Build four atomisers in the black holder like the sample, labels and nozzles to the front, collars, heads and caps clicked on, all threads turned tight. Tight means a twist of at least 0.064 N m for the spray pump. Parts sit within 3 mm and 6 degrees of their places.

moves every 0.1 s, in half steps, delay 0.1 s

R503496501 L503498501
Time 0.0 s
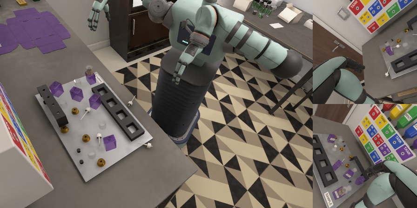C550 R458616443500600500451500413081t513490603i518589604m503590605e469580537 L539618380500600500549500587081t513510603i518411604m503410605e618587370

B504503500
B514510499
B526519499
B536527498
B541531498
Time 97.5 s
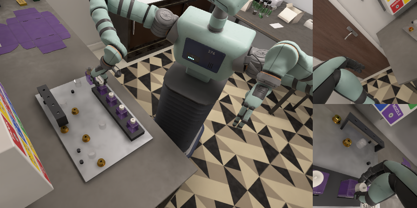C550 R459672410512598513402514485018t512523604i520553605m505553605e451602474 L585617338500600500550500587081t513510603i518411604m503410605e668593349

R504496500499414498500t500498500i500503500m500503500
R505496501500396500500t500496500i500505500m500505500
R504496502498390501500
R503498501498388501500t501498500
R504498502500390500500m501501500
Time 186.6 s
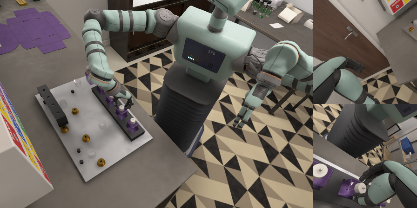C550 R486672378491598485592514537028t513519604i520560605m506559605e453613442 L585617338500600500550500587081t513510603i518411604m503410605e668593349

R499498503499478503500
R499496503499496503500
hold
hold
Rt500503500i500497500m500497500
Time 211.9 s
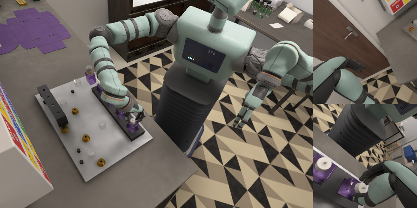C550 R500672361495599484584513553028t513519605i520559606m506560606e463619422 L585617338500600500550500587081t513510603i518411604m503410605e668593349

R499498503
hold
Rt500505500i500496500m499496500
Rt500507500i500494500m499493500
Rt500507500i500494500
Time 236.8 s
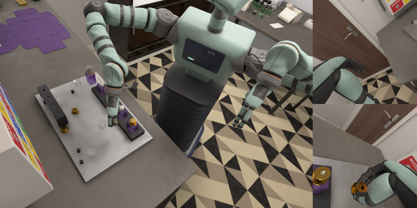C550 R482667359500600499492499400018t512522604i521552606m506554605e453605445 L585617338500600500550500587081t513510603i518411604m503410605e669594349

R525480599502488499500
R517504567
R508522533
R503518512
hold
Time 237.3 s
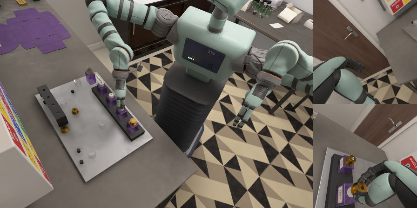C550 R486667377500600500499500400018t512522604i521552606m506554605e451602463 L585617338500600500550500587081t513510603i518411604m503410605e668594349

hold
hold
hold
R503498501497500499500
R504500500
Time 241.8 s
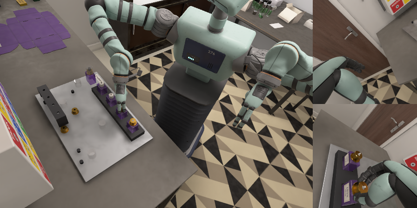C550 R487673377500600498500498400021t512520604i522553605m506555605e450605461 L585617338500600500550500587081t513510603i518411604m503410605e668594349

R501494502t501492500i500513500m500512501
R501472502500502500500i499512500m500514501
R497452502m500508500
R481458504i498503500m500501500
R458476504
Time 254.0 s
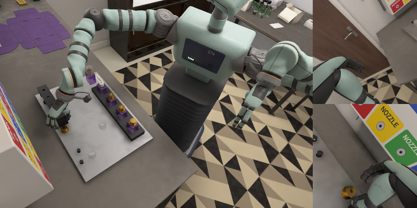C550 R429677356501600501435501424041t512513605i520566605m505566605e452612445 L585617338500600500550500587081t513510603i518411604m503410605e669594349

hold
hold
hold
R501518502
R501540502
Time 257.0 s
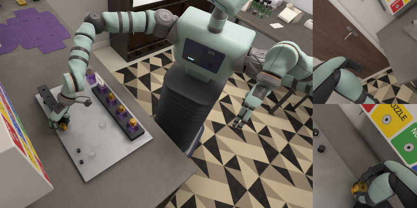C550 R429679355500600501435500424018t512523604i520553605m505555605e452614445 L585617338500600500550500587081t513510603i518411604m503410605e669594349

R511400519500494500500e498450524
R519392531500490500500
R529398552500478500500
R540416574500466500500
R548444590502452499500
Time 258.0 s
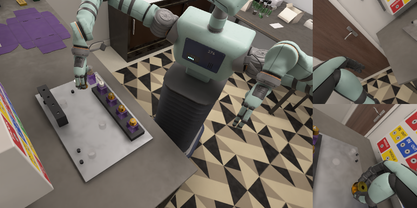C550 R448653390499600500498500400018t512524604i520553605m505555605e454598484 L585617338500600500550500587081t513510603i518411604m503410605e669594349

R550546591501452497500
R543548579501462497500
R530544554502476499500
R518536529502490499500
R507520512502496499500
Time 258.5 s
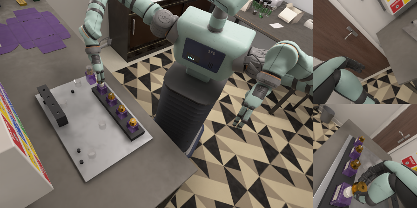C550 R460666410499600499533500405018t512524604i520553605m505555605e461596499 L585617338500600500550500587081t513510603i518411604m503410605e668594349

hold
hold
hold
hold
R504498502497500502500
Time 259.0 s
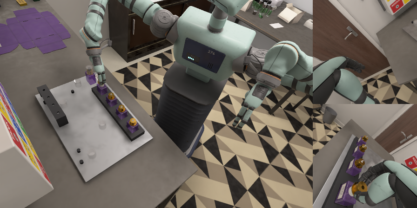C550 R460667410500600500533500406018t512524604i520553605m505555605e461596498 L585617338500600500550500587081t513510603i518411604m503410605e668594349

R504502502
R503504501
R503508501
R501508502
R501508502t502513497
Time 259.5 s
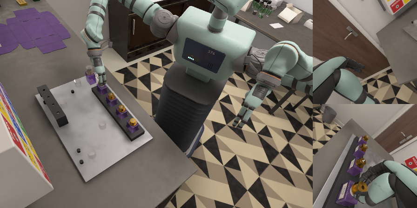C550 R460669410499600499533499406018t512524604i520553605m505555605e460596498 L585617338500600500550500587081t513510603i518411604m503410605e668594349

R503508501
R503508501
R501508502
R501506502
hold
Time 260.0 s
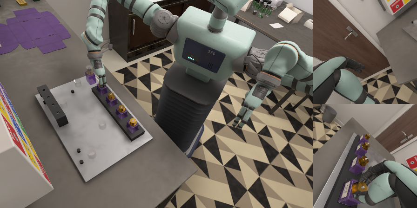C550 R460672410499600499533499406018t513524605i520553605m505555605e460597497 L585617338500600500550500587081t513510603i518411604m503410605e668594349

hold
Rt502517494i498491497m499492496
R501504502t503526489i498486495m499487494
R501508502t504529487i498484494m499486493
R501510502m500486494
R501514502
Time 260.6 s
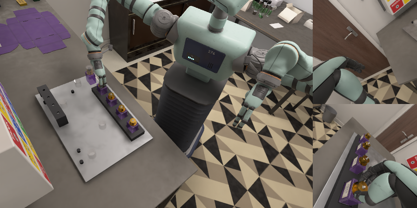C550 R460672410499600498533499406016t513525604i522552605m504554604e459597497 L585617338500600500550500587081t513510603i518411604m503410605e668594349

R501518502
R501522502
R502526503
R498500501500500500500
R499498503
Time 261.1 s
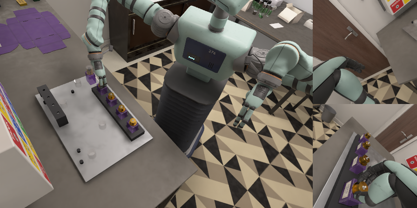C550 R460673410499600498533498405016t513523604i522551604m505553604e459597497 L585617338500600500550500587081t513510603i518411604m503410605e668594349

hold
R502500503
hold
hold
R501498502
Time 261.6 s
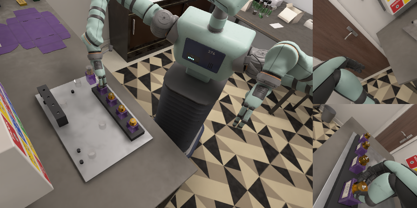C550 R460673410499600497533498406016t513524604i522551605m505554604e460597497 L585617338500600500550500587081t513510603i518411604m503410605e668594349

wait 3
Rt502527489i496487495m499488495
R502500503502498499500t501513496i498494498m500494498
Rt500499500i501500500m501500500
R501500502500498500500i501501500m500501500
Rt500499500i500502500m500502500
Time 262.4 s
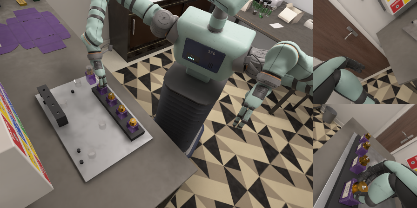C550 R460673410499600498534499406019t513522604i523552605m506555605e459597497 L585617338500600500550500587081t513510603i518411604m503410605e668594349

R502500503500498500500t500499500i500502500m500502500
Rt500497500i500504500m500504500
R501494502t500493500i499508500m500509500
R501476502500502500500t500495500i498508500m500510501
R500458500m500506501
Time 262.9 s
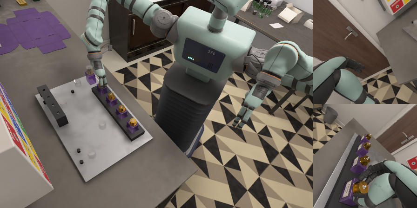C550 R460671410499600498534498406033t513517604i522560605m505563605e460596498 L585617338500600500550500587081t513510603i518411604m503410605e668594349

R491462501m500500501
R477476500500496500500m500498500
R450494498500482500500i499500500
R426510498502466499500
R422518498503456501500
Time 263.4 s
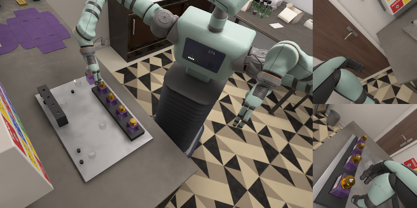C550 R449667410500600499546499411035t513516604i520563605m505563605e458598494 L585617338500600500550500587081t513510603i518411604m503410605e668594349

R431522497503454501500
R440520497503458501500
R445520498501464502500e473556448
R448520499501470502500e479574457 Le498504497
R450524502503476501500e484574458
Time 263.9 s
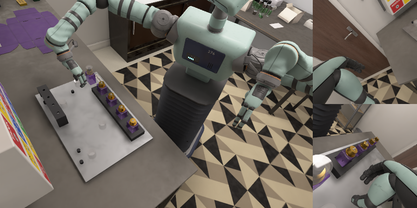C550 R433673409501600500574499433035t513516604i520562605m505563605e452607483 L585617338500600500550500587081t513510603i518411604m503410605e668594349

R456520501501484502500e490554460
R467516499501490502500e495536465
R482506501e498520478
R497500502e499512491
hold
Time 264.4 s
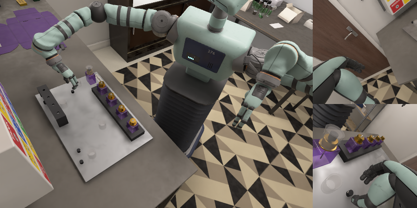C550 R424678409501600501581500442035t513516604i520562605m505563605e449620474 L585617338500600500550500587081t513510603i518411604m503410605e668593349

hold
R502518499499500503500t500502500i500499500m500498500
R501540497t500503500e500534493
R502546499499500503500t501513498i500495500m500494499e500544493
R502540499t500501500i500500501m500499500e501540495
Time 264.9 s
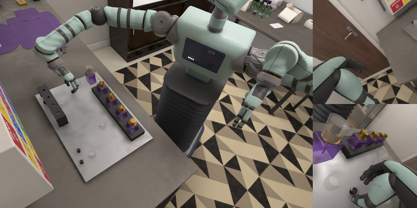C550 R424685409499600500581501442028t513520604i520561605m505560605e449625474 L585617338500600500550500587081t513510603i518411604m503410605e668594349

R503522501t501511497i500494499m500494498
Rt499495501i500501500m500501501
Ri500501500
Rm500503501
Rt500501500i500498500m500497500
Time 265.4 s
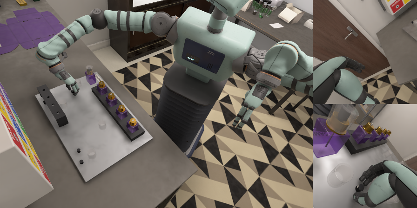C550 R424688409499600500581501441028t513519604i520560605m505560605e450628474 L585617338500600500550500587081t513510603i518411604m503410605e668594349

R503496501499500498500t500505500i500495500m500495500
Rm500495500
R504496502t500504500i500496500m500495500
Rt500503500i500495500m500495500
Rt500503500m500495500
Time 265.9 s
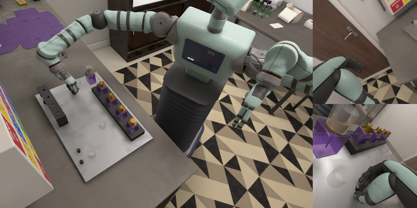C550 R424688409500600500581500441016t513525604i520554605m505553605e450628474 L585617338500600500550500587081t513510603i518411604m503410605e668594349

Rt500503500i500495500m500495500
Rt500504500i500495500m500495500
Rt500504500i500495500m500494500
Rt500499500i500495500m500500499
Ri500494500
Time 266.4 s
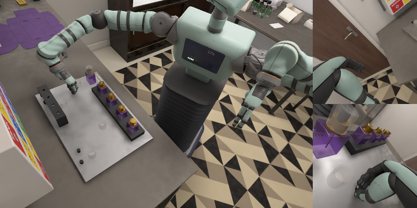C550 R424688409500600500581500441008t513526605i520547606m506548606e450628474 L585617338500600500550500587081t513510603i518411604m503410605e668594349

Rt500504499i500499500m500497499
R503494501t501511497i499498498m500493498e501510495
R500478500t501512497e501506497
R503464501501500502500t501512497i499496498
R517464501501502502500m499493497
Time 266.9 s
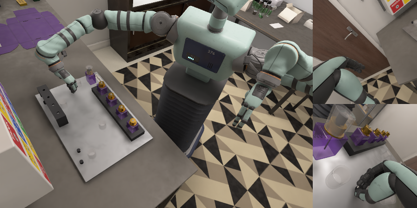C550 R424685409499600500581501442006t514528604i520546605m506547606e450628474 L585617338500600500550500587081t513510603i518411604m503410605e668594349

R533464501500506500500
R557456505500518500500
R576446506499528498500t500512496
R583444506499538498500t500513496i498495498m499492496
R580446505499544498500t500515495i498494498m499491496
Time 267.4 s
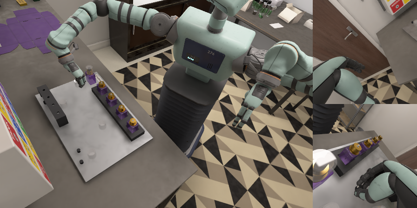C550 R440673409499600501567501426006t514528605i520546605m506547606e453613488 L585617338500600500550500587081t513510603i518411604m503410605e668594349

R573454505499542498500
R566462505498538497500
R559470504498534497500m499491495
R551480504499530498500
R539496502499520498500
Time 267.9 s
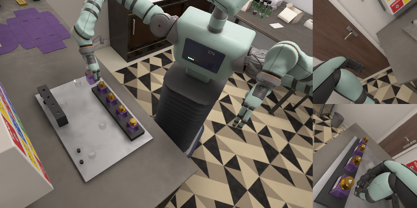C550 R457664410500600500538500408005t514528605i520546605m505546605e461593496 L585617338500600500550500587081t513510603i518411604m503410605e668594349

R525508503499512498500
R514506503t499513496i499495498m500492496
R505500501t499510497i499496498m500493497
hold
hold
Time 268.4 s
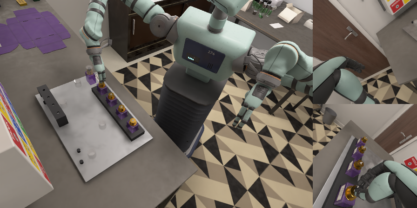C550 R460666410500600500533500406006t514528605i520546605m506547606e462591497 L585617338500600500550500587081t513510603i518411604m503410605e668594349

hold
R499498503495500499500
R498500504489500497500
R498502504
R499506503
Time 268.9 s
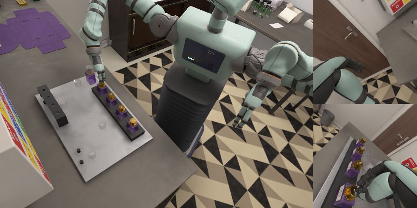C550 R460666410502600495533495406006t514528605i520546605m506547606e462591497 L585617338500600500550500587081t513510603i518411604m503410605e668594349

R501508502
hold
R501500502t498511496i500497499m499492496
Rt498512496i500496499
Rt498511496
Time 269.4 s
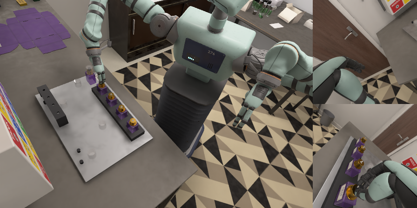C550 R460668410502600495533495406006t513528604i520546605m505546606e462592497 L585617338500600500550500587081t513510603i518411604m503410605e668594349

Rt499510497i499497499m499493497
R501498502t500504499i499499500m500497499
Rt500499500i500501500m500501500
Rt500499500i500502500
R501498502500498500500t500498500i500502500m500502500
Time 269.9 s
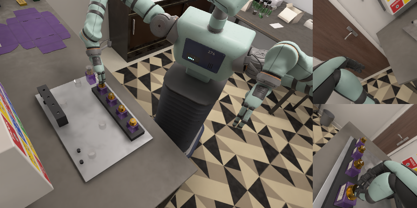C550 R460668410502600495533495406008t513527605i520547605m505548606e462592497 L585617338500600500550500587081t513510603i518411604m503410605e668594349

Rt500498500i500503500m500502500
R501494502t500495500i500506500m500506500
R502478503t500491500i500511500m500512500
R503460501500502500500t500494500
R499466479500504500500
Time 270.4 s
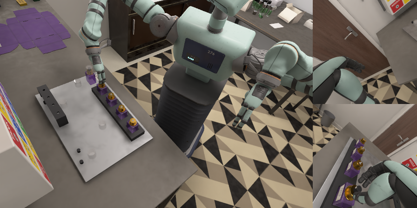C550 R459664410502600495533495406026t513519605i520557605m505558606e463589497 L585617338500600500550500587081t513510603i518411604m503410605e668594349

R494484452500504500500t499499500
R489500420500508500500i500501500e444608461
R485510394501514502500e440630431
R484514381501520502500
R487518377501524502500
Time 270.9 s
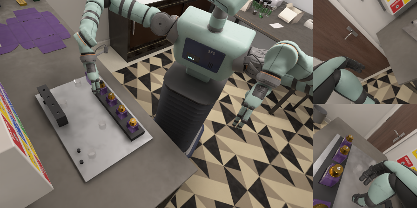C550 R456664387502600497523497403030t512518605i520560605m505561606e451615483 L584617338500600500550500587081t513510603i518411604m503410605e668594349

R489520378502526503500
R490522380502528503500
R489524381501528502500
R487526382501526502500
R488526383499522503500
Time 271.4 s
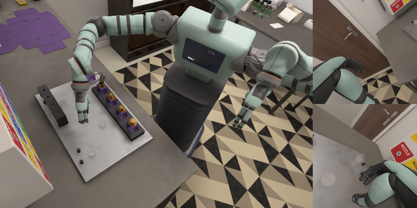C550 R452672354501600500499500400030t512518605i520560605m505561606e451630451 L585617338500600500550500587081t513510603i518411604m503410605e668594349

R488526388499516503500
R490520410499508503500
R495512438499504503500
R498504469
hold
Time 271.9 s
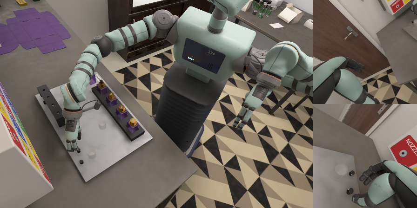C550 R449677332501600501490501400030t512518605i520560605m505561606e460634428 L585617338500600500550500587081t513510603i518411604m503410605e668594349

hold
hold
R501498502
hold
hold
